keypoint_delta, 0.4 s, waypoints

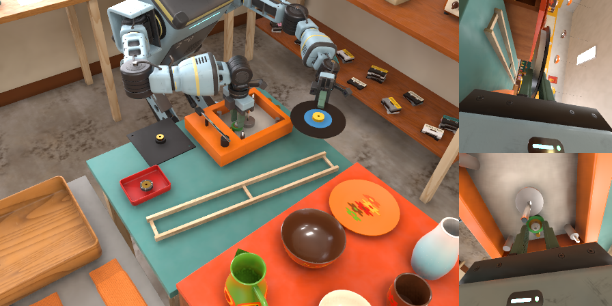R 51 978 1095, 0 100 0, 57 0 -82, 29. L 320 898 1079, -27 1 -96, 1 -100 -1, 13. Camera 1030, 2 72 69, 100 -3 0

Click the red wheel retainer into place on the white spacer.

R506438515502500502501500501 L499499500501511501501484500
